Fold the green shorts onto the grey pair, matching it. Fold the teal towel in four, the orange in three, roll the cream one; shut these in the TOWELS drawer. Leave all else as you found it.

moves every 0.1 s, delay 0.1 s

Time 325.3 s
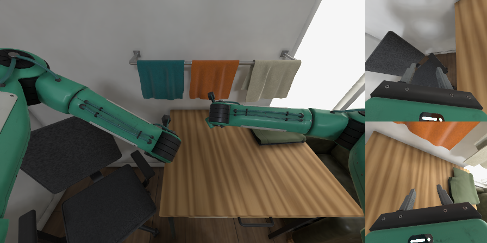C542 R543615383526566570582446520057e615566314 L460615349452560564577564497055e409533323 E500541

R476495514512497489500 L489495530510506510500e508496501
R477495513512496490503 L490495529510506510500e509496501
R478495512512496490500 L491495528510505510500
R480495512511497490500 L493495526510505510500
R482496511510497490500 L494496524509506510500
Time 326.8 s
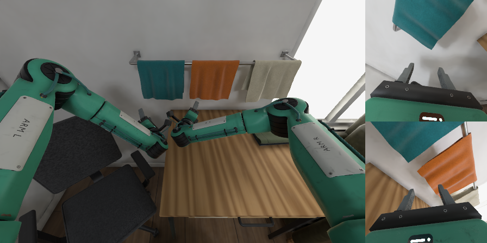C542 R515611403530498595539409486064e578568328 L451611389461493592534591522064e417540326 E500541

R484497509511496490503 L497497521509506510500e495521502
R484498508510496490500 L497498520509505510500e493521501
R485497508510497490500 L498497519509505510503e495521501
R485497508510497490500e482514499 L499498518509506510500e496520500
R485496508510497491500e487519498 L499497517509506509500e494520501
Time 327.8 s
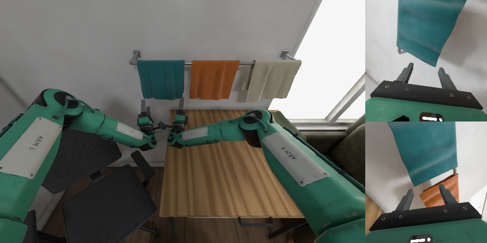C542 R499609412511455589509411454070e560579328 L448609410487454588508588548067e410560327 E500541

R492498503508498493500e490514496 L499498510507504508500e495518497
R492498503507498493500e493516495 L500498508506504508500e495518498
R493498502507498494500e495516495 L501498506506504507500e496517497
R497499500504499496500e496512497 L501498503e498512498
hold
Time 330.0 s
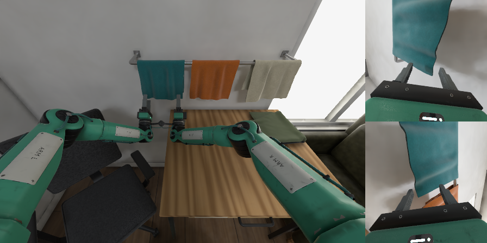C542 R496609423500442582500418442070e553588325 L448608423500443582501582557070e406575324 E500541

R502499512 L500497512e503515498
R502499511 L500498511500500501500e507512500
R502498509 L500498509e507510500
R501498506 L501498506e505511500
R502498503 L501498503e504508500
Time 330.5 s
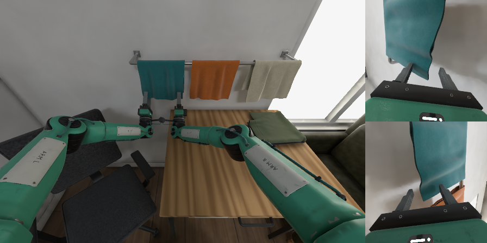C542 R496609430500442582500418442070e546591323 L447607430500442582500582558070e407582323 E500541

R502499500 Le504504500
hold
R501499498500499500489 L501499498500500500488
L501499498
hold
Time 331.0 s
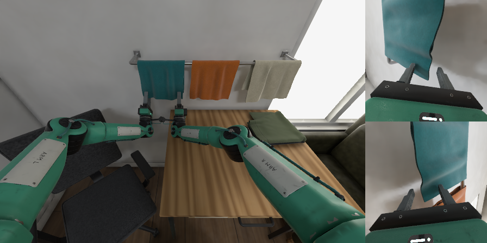C542 R496609430499442582500418442059e546592323 L447608430500443582500582557058e407582323 E500541

hold
R501498498500500500488 L501498499500500500488
hold
hold
R501498498500501500489 L501498498500500500489
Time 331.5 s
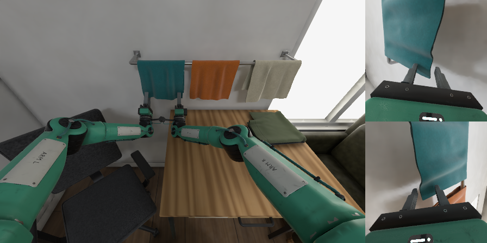C542 R496609430499442582500418442047e546591323 L447608430500443582500582557046e407582323 E500541

hold
R501499498
L501499499
R501499498500499500490 L501499499501500500488
R501498498500499500488
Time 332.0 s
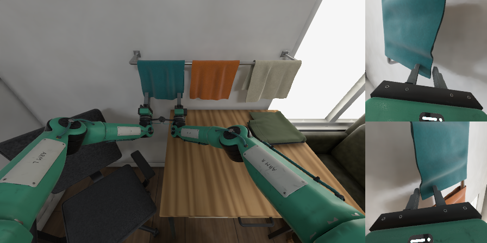C542 R496609430500443582500418443026e546592323 L447608430500442582500582558023e407582323 E500541

hold
hold
R502498498500501501490 L501498499500500501490
R502498498500500501490 L501498499500500501490
R501499498500500500500
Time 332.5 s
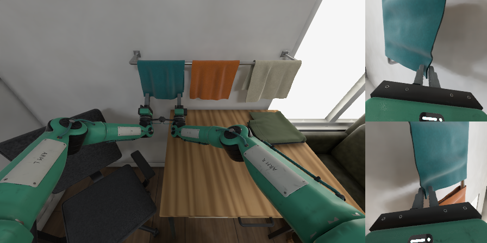C542 R496609430500443582501418443014e547591323 L447607430500442582500582558013e407582323 E500541

hold
hold
R501498498500500500487 L501499498500500500487
hold
hold
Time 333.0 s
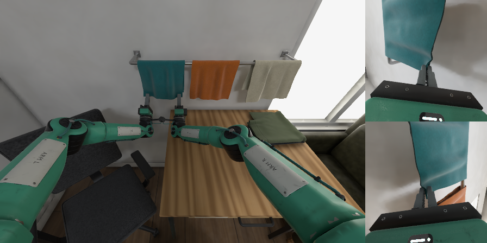C542 R496609430500443582500418443003e547591323 L447608430500442582500582558003e407582323 E500541

hold
hold
hold
hold
hold
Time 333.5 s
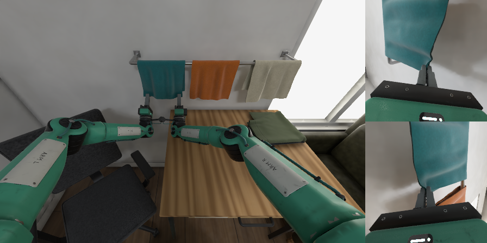C542 R496609430500443582500418443003e547591323 L447608430500442582500582558003e407582323 E500541

hold
hold
hold
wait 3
R501497494499500500500 L501497495498500500500
R501495489497500500500 L501495490497501500500
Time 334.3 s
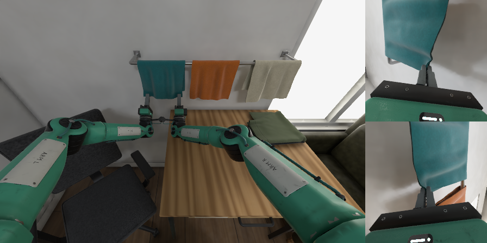C542 R496609429500443582500418443003e548591323 L447608429500443582500582557003e406582322 E500541

R502492486496500500500 L500493486496501500500
R502491483496500500500 L500492484496500500500
R501490481496500500500 L500491482495500500500
R501490480496500500500 L501491480495500500500e484486496
R501489479495500500500e517485504 L501490479495500500500e484484496
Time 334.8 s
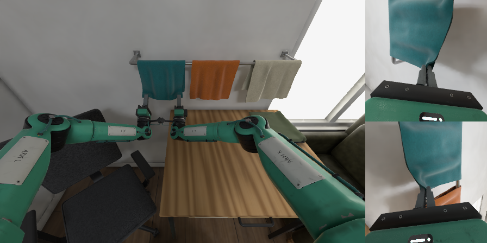C542 R496605421500450587500413450003e560582327 L447604421500451587500587549003e396574320 E500541

R502489478495500500500e518484503 L501490479495500500500
R502487478495500500500e515485503 L500489478495500500500
R502487478495500500500 L500489478495500500500
R501487479495500500500 L500489479495500500500
R501487480495500501500 L501487481494501500500
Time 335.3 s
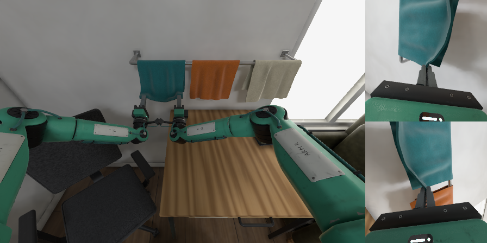C542 R497599410500460591500409460003e570574328 L447599410500460592501592540003e386566316 E500541

R501484481494500501500 L501485482493500500500
R501481482492500500500 L500481483493500501500e486480492
R502478483492500500500e513480500 L500478483493500501500e487478490
R502476483492500500500e512478500 L501475483492500500500e486478490
R501474483492500500500e512479499 L501474483491500500500e487478489
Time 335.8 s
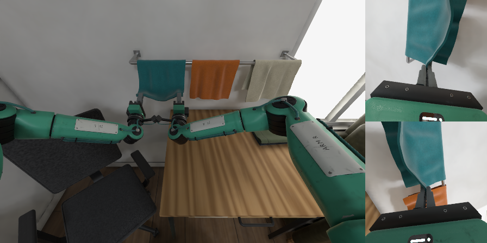C542 R497590401500471596500404471003e576567328 L447590402501471596500596529003e379558312 E500541

R501473483491500500500e512480499 L500473483491500500500e486478487
R502473484491500500500e511480498 L501472483492500500500e487478487
R502472484492500500500e510480498 L501471483492500500500e489477487
R502471484492500500500e510480497 L501471484491500500500
R501471484491501500500e508480497 L501471485491500501500
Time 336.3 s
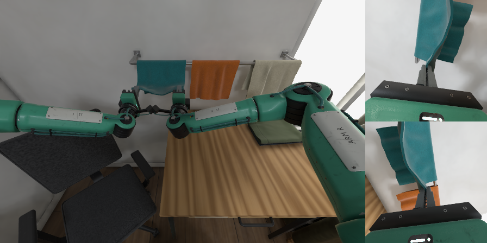C542 R497575392500488599500401488003e584553327 L447575393501489599501599511003e370543303 E500541

R501472484491501500500e506481497 L500471485491500501500
R501472485491500500500e507480496 L500471485491500500500
R501472487492500500500 L500472487491500500500
R501472488492500500500 L501472489492500500500
R502471489491500500500 L501470490492500500500
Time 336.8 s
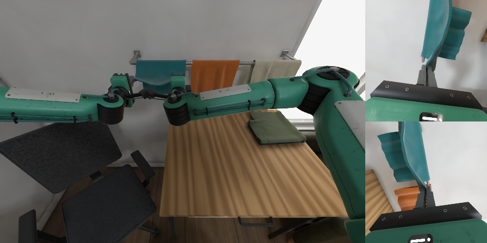C541 R497560385500504600500400504003e587542325 L447560386501505600500600495003e365531294 E500541

R502470490491500500500 L501470490491500500500e498476486
R501470490491500500500 L501469490491500500500e500474486
R501470490491500500500 L501469489491500501500
R502470490491500500500e501480494 L501470490491500501500
R502471490491500500500e500480494 L500471491491499500500
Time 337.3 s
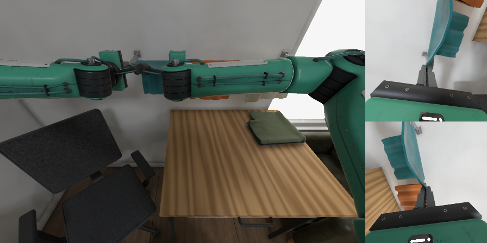C541 R497545380500521598500402521003e589532322 L446544381501521598500598479003e364519286 E500541

R502472489492500500500 L501471490492499500500
R501474489492500500500 L501472489492500500500
R501475488492500500500 L501475489491500500500
R501476487492500500500 L500476488491500500500
R502480485492500500500 L501480485492500501500
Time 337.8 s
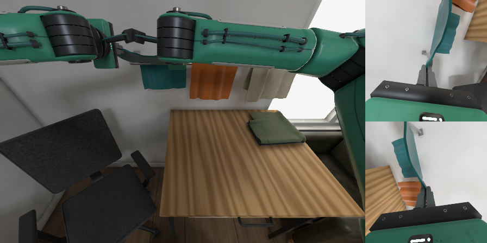C541 R497531375500535593500407535003e588523320 L446531376501537593500593463003e365510280 E500541

R502483484492500500500 L502482483493500500500
R503485482493501500500 L503484482493500500500e503488491
R503485481493500500500 L502485481493500500500
R503486480493500500500e499488495 L502485480493500500500
R503486480493500500500 L502486480493499500500
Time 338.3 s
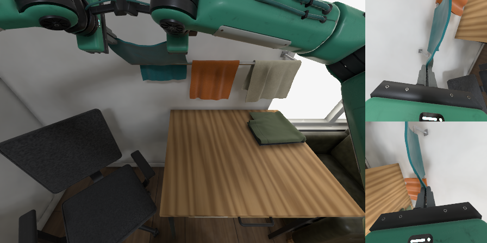C541 R498523366500548588500412548003e587517317 L447523367501548588500588452003e365504274 E500541

R503487479494500500500 L503487480493499501500
R504489479494500500500e501486492 L503489480494500501500
R504491480494501500500e502480488 L503491480494500500500
R504493479494500500500e502483489 L503493479494500500500
R504498479495500500500e505486490 L504497478496500500500
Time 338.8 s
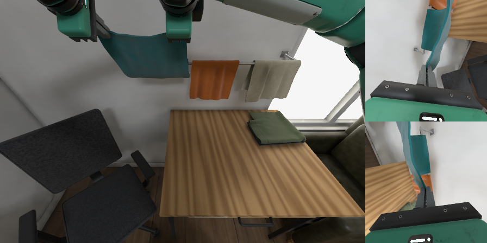C541 R499518355500557582500418557003e588508312 L448518356501558581500581442003e366501271 E500541

R506503479497500500500e507486489 L506502479497500500500
R507506478498500500500e508490490 L507505478497500500500
R508507477497500500500e508490489 L507507477
R508508477e509488488 L507508476498500500500
R507508477498500500500e508491490 L507507477498500500500
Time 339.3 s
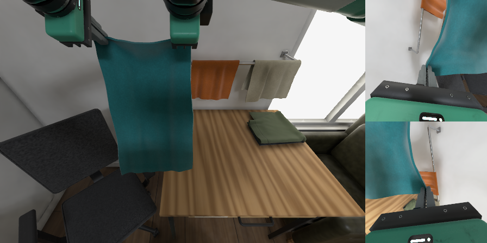C541 R501521345500561579500421561003e591503308 L450520346501561579500579439003e366500268 E500541

R507508479498500500500 L506507479498500500500
R507507482498500500500 L506508482498500500500
R506506485498500500500e504497496 L506507484498500500500
R504505487498500499500e504494494 L504505487498500500500
R503502491e502496496 L502501492
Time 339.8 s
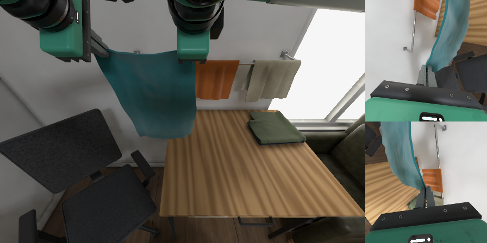C541 R504525336500563578500422563003e595500304 L453524337501564577500577436003e365499266 E500541

Re501499499 L501499496
hold
hold
hold
hold
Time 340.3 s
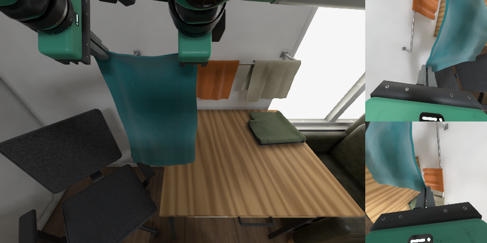C541 R504525335500564577500423564003e595498302 L453525336501564577500577436003e365499266 E500541

hold
hold
hold
hold
hold
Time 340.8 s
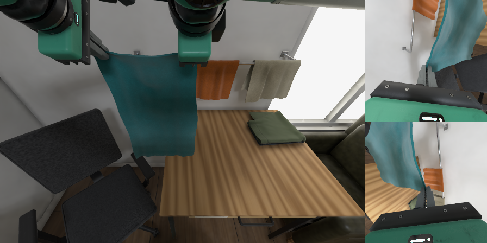C541 R504525335500564577500423564003e595498303 L453525336501564577500577436003e365499266 E500541

hold
hold
hold
hold
hold
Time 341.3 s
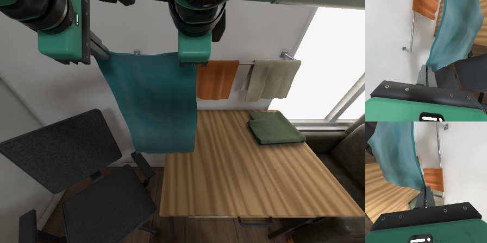C541 R504525335500564577500423564003e595498303 L453525336501564577500577436003e365499266 E500541

hold
hold
hold
hold
hold
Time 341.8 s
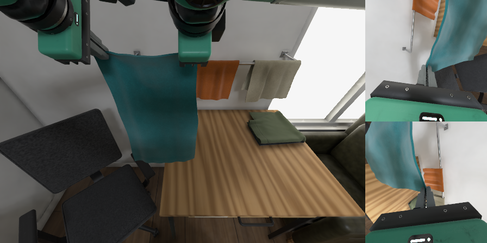C541 R504525335500564577500423564003e595498303 L453525336501564577500577436003e365499266 E500541

hold
hold
hold
hold
hold
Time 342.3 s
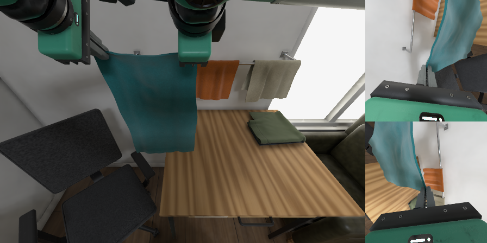C541 R504525335500564577500423564003e595498303 L453525336501564577500577436003e365499266 E500541

hold
hold
hold
hold
hold
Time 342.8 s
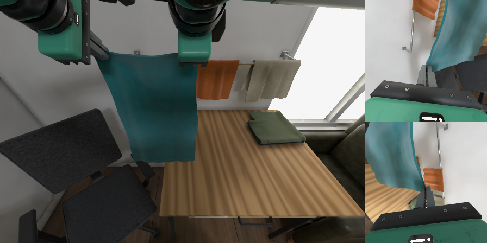C541 R504525335500564577500423564003e595498303 L453525336501564577500577436003e365499266 E500541

hold
hold
hold
hold
hold
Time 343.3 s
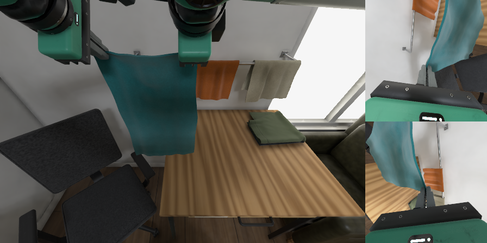C541 R504525335500564577500423564003e595498303 L453525336501564577500577436003e365499266 E500541

hold
hold
hold
hold
hold
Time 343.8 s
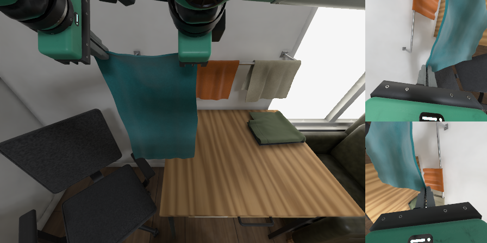C541 R504525335500564577500423564003e595498303 L453525336501564577500577436003e365499266 E500541

hold
hold
hold
hold
hold
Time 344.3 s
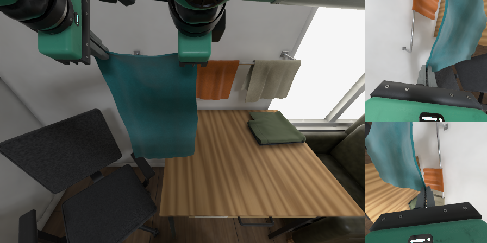C541 R504525335500564577500423564003e595498303 L453525336501564577500577436003e365499266 E500541

hold
hold
hold
hold
hold
